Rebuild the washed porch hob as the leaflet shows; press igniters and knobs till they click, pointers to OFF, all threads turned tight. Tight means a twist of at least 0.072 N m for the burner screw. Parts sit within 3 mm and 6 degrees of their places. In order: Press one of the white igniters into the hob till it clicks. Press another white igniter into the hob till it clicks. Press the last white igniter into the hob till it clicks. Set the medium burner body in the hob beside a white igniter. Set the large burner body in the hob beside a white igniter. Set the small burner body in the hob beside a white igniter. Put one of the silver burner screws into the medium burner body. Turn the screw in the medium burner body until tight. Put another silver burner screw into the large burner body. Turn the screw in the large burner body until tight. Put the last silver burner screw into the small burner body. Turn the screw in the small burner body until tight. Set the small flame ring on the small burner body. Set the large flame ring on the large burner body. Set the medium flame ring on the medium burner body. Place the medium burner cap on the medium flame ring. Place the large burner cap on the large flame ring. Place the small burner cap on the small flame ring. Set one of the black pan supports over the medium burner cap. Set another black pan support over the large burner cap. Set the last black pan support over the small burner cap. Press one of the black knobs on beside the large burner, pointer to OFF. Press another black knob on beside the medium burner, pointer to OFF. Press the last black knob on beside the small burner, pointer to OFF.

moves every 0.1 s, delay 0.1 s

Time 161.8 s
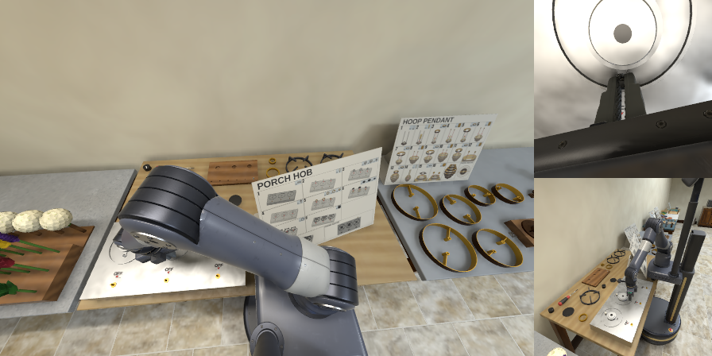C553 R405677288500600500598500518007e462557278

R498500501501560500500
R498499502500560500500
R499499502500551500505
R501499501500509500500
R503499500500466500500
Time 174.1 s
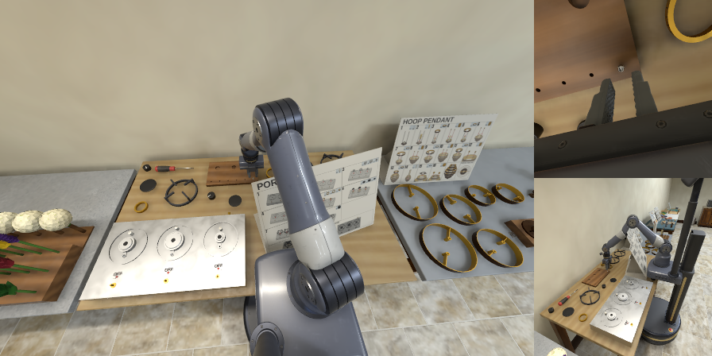C553 R476682385500600500600500508024e500563331

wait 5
R501506498
R500514498
R500516499
R501514499
R501507499
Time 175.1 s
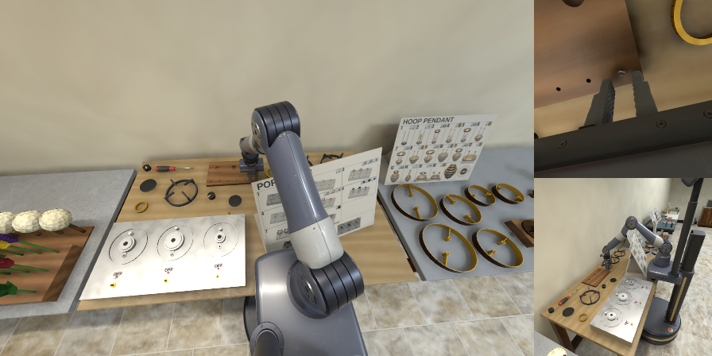C553 R476688385500600500600500508024e499567333

R501502499
hold
R501499499500500501476
hold
hold
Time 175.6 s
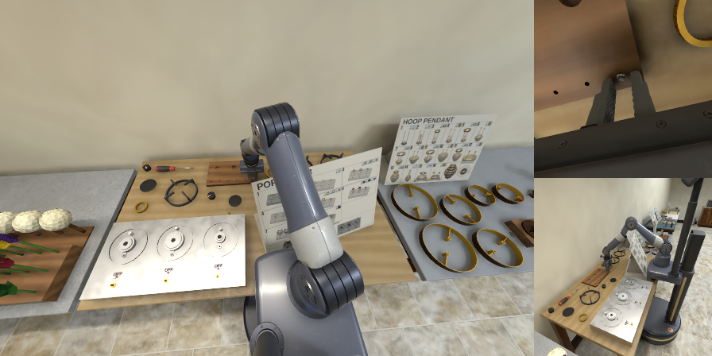C553 R476689385499600500600501508012e499567334

hold
hold
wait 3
R501489500
R501476499500499500500
R499460495500497500500
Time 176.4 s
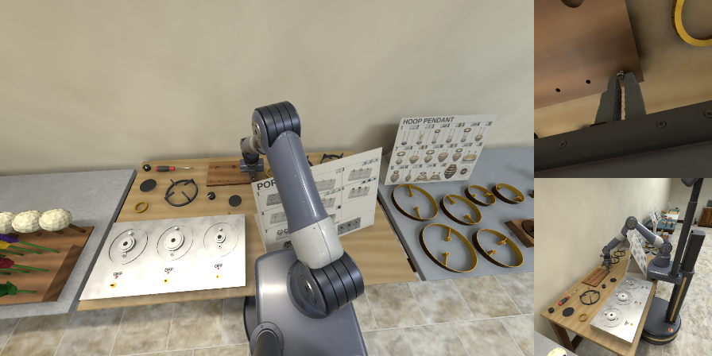C553 R476684385499600500600501508007e500564332

R497451488500494500500
R493454472500491500500
R488463456500488500500
R484475445500487500500
R483483439500486500500
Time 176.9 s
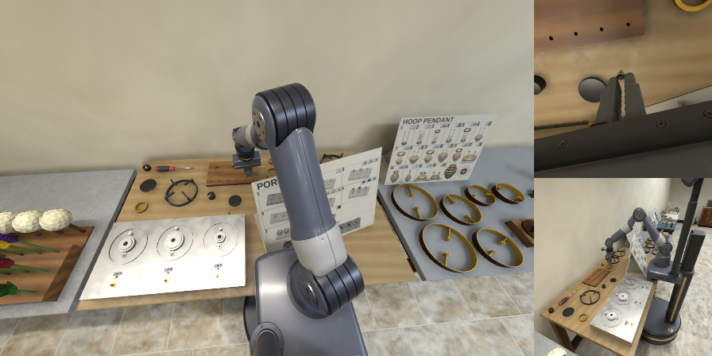C553 R471663367499600501597500526007e501546314

R483490438499485500500
R482493438499484500500
R482495437499484500500
R482495437499485500500
R483497437499485501500
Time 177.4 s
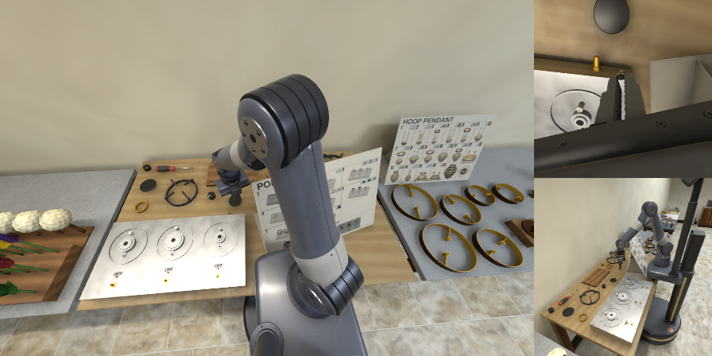C553 R461659334500600500585500552007e499536295

R482499437500485501500
R482502439500486500500
R483506440499487500500
R485515449499489501500
R489523460499491501500
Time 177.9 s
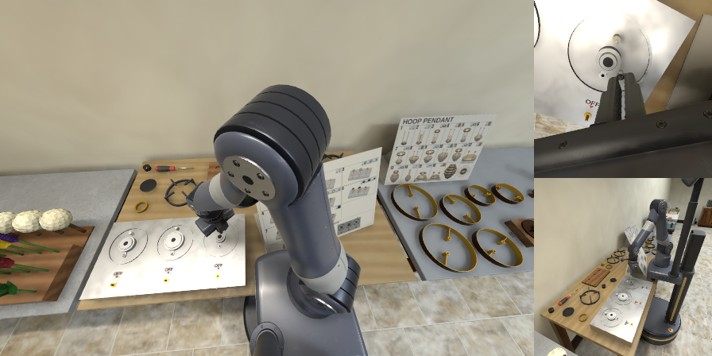C553 R452662302500600501569500572007e494534281

R494526477499494500500
R498523492
R500513499
R501504500
hold
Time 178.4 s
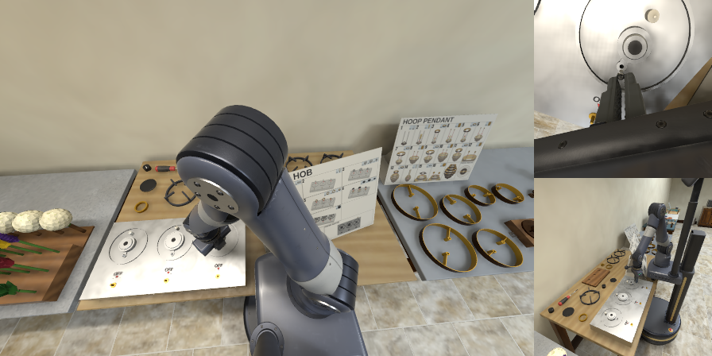C553 R450672296500600500565500576007e486538282

hold
R501500500500499500500
hold
R501501500
R501505500
R502508500500501500500
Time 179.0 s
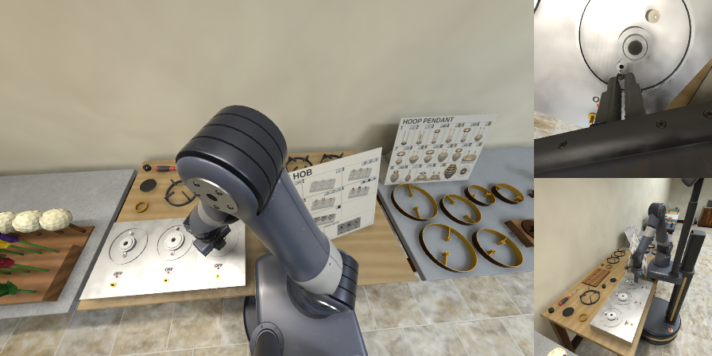C553 R450672296500600500565500576007e485539282

R501508500
R501507500
R501508500
R501509500
hold
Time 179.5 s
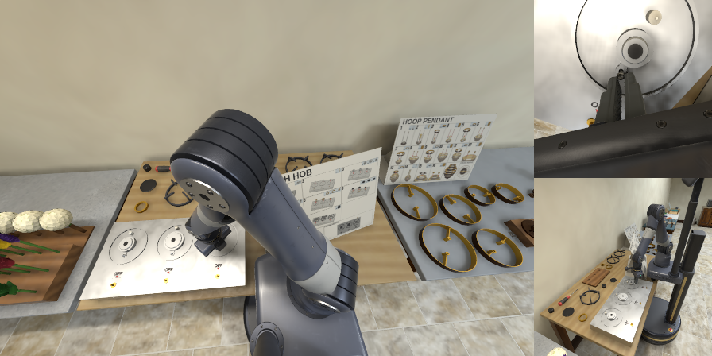C553 R449675296499600501565500576008e483540283

hold
R504506498
hold
R503501498
R503497498
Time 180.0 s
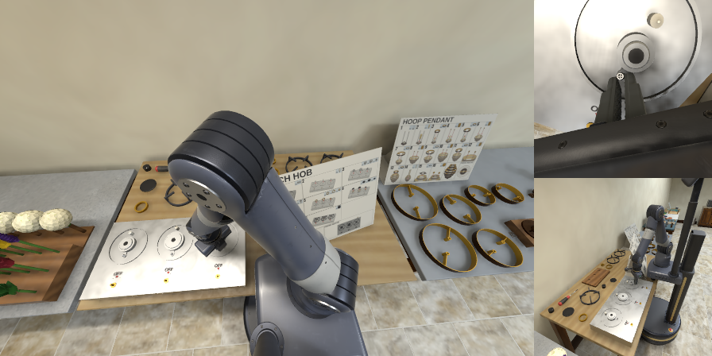C553 R450676296499600500565500576008e483541283

R503492498
R502489498
R501492499
R501496500
hold
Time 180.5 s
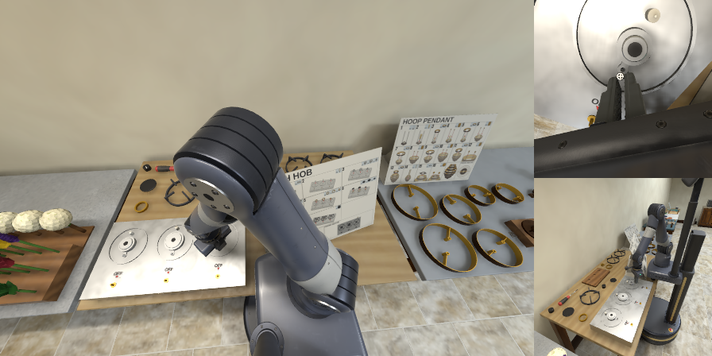C553 R450673296500600500565500576008e485539282

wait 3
R501500501
hold
hold
R500500500
hold
hold
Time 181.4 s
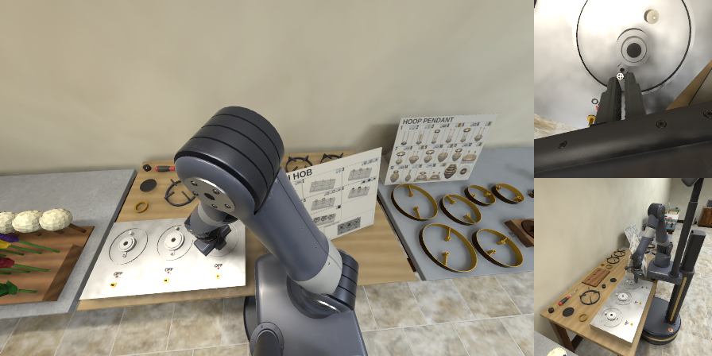C553 R450673296500600500565500576008e485539282

R501499500502504500500
R501499500504509501500
R500499499506512501500
R500500499507514501500
R500500500508515502500
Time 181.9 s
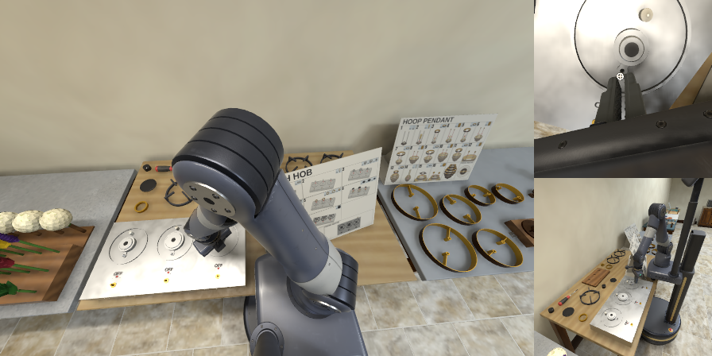C553 R450673296499600506575496566008e485539280

R501500500509517503500
R501500499509518504500
R500500499509518504500
R500501500508517505500
R500501500508517505500
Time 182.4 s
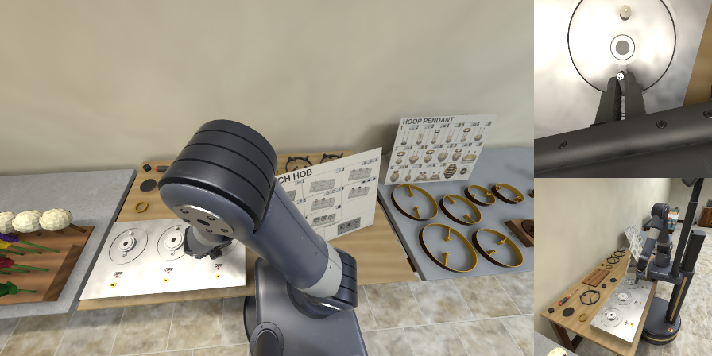C553 R449673296498597523592493538008e483539275

R500501500508516505500
R500501500507515505500
R501501500506513505500
R501501500505510504500
R501501500503506503500
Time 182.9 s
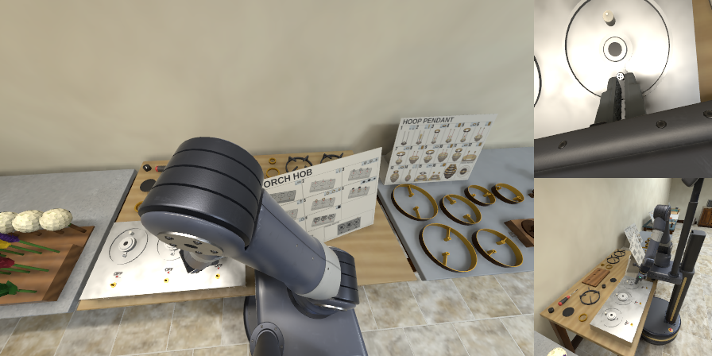C553 R449674296497593536599499512008e480540271

hold
hold
hold
R501501499
R501503497
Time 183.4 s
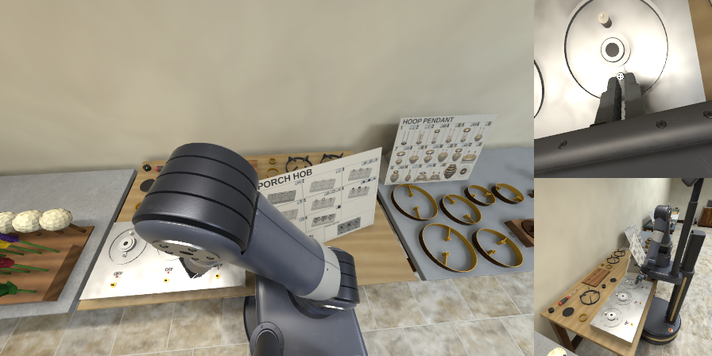C553 R449675295496593537600500509008e479541270

R501503498
R501502501
R501502503
hold
hold
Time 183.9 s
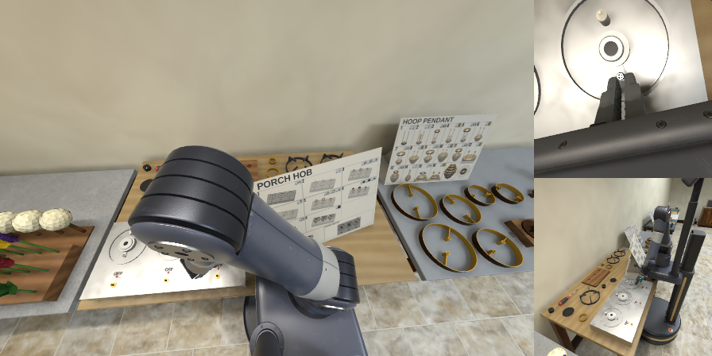C553 R449676295497593537600500509008e478542271

R501500501
hold
hold
R500500499500501500500
R500501499
R499501500
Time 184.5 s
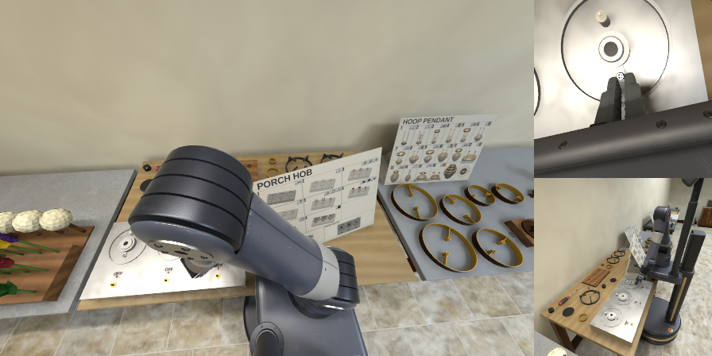C553 R449676295497593537600500508008e477542271

R499500500
hold
hold
hold
R501500501
R501501501500499500500
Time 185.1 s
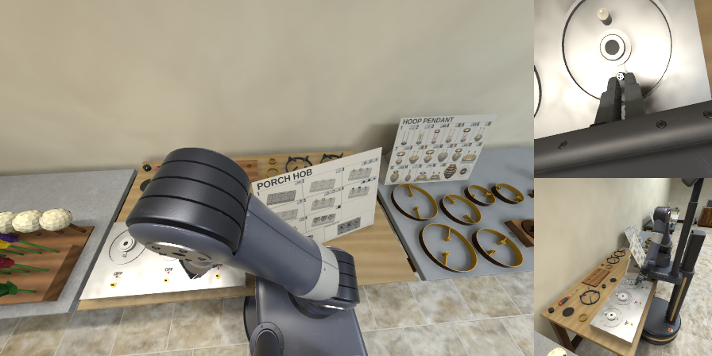C553 R449677296497593537600500508008e477542271

R501501500
R501502500
hold
hold
hold
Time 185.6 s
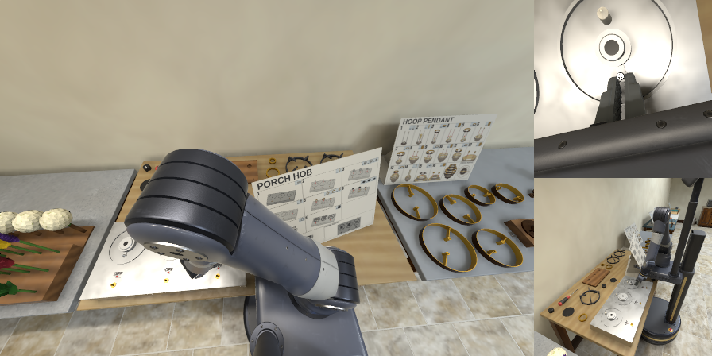C553 R449677296497593537600500509008e476543271

R501500500
R501501500
R501501500500501500500
R501500500500501500510
R501500500500500500507
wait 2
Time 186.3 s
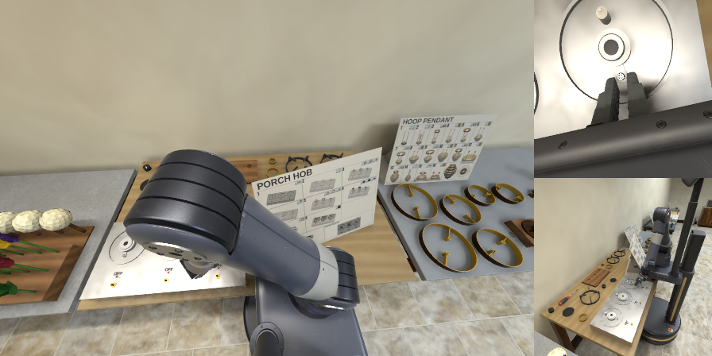C553 R449678296497593537600500508015e476543271

R501499500
R501498500495500500500
R501497500489500499500
R501497501485500499500
R501498501483500499500
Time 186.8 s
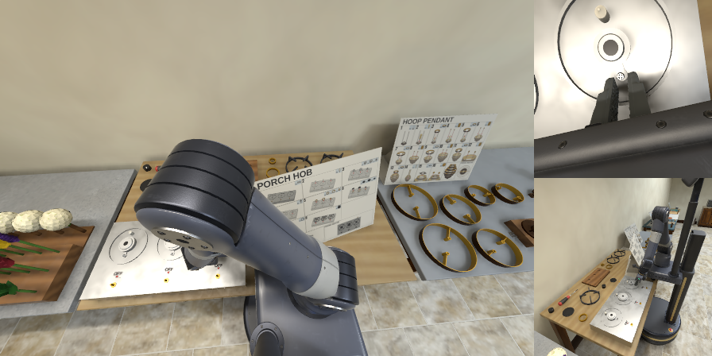C553 R449677296498597524600500508015e479541275

R501500501484500499500
R501500500485500499500
R500500499488500499500
R500500499493500500500
R501500499497500500500
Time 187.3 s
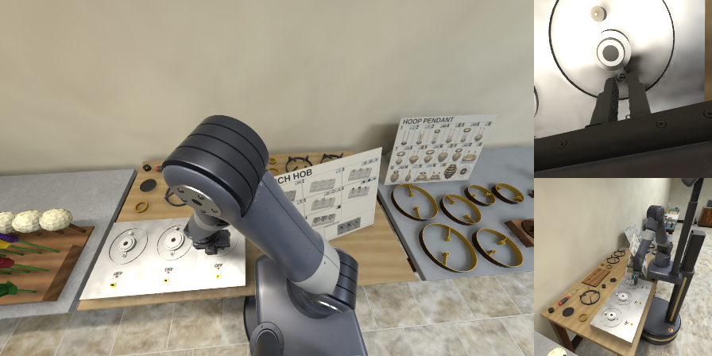C553 R449677296500600501600500508015e481542283

R501500500
hold
hold
R503501500500475500497
R504501501500450501500
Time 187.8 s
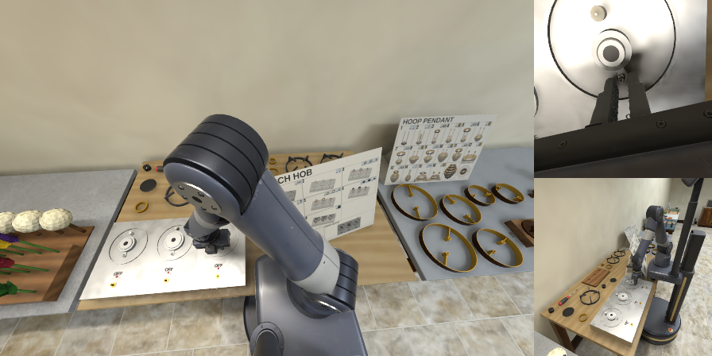C553 R449678296500600500598500522015e481542283

R504501502499441501500
R503500502500449500496
R501500500500490500500
R500499499500534500500
R499499498500555499500
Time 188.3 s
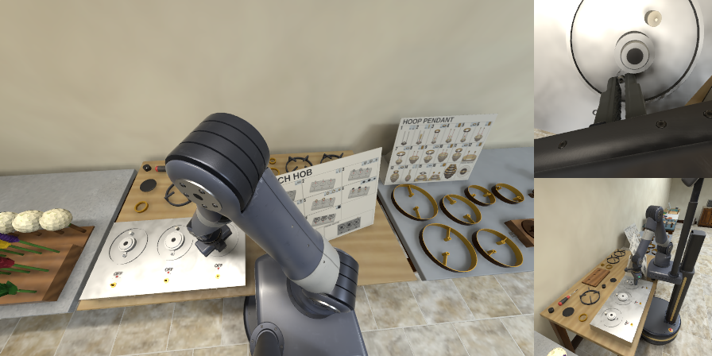C553 R449678296499600500582501557008e481542284

R498499499500558499500
R498499499500560500500
R498499500500559500500
R498499501500559500500
R498499501501551500504
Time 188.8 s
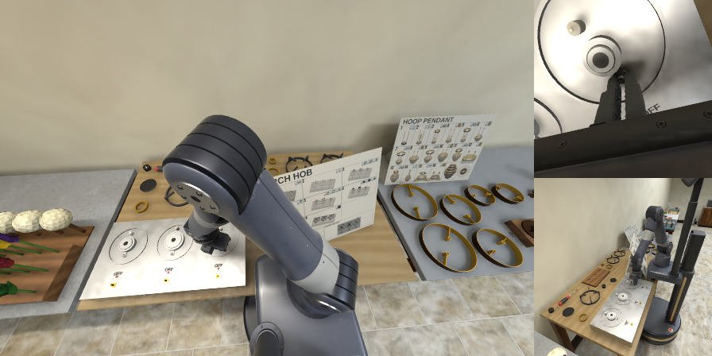C553 R448678296500600500588500453008e480543284

R500499500501511500500
R503500499500465501500
R504500499500445501500
R504499500500441500500
R504499500500441500500
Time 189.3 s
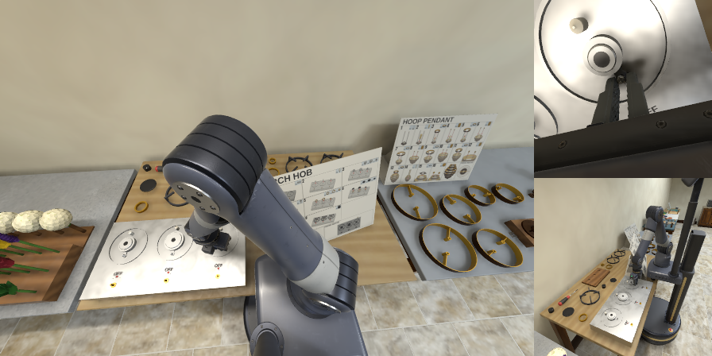C553 R448678296500600500600500500012e481542283

R504500501500441500500
R504500501500441500500
R503499501500449500496
R501499500500491500500
R500500499500535500500
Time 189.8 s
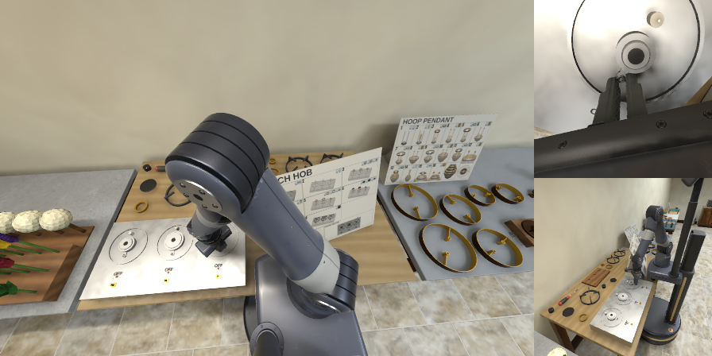C553 R450678296499600500570500571008e481542284

R498500499500555500500
R498500499500559500500
R498500500500560500500
R498500500500559500500
R498500501500558500500
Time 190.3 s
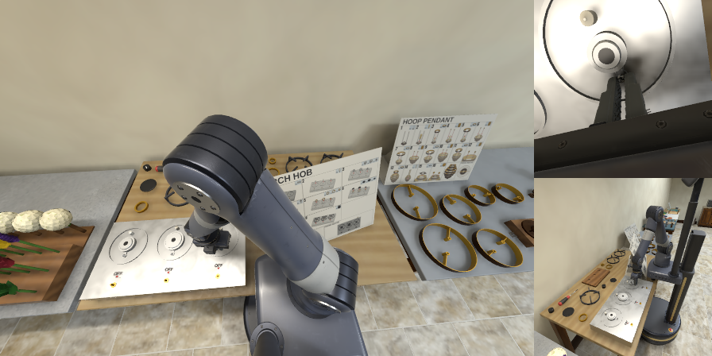C553 R448678296500600500596500472008e480542283

R498500502500550500504
R500500501500511500500
R503499499500466501500
R504499498500445501500
R504499499500442500500
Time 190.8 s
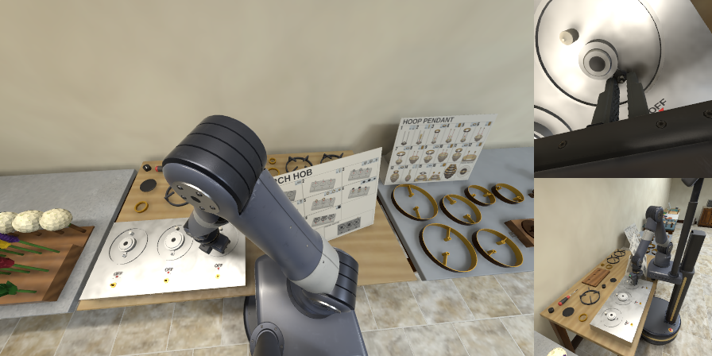C553 R448678296499600500597501478012e481542283

R504500500500441500500
R504500501500440500500
R504499502500441500500
R503499502500449500496
R502500500500489500500
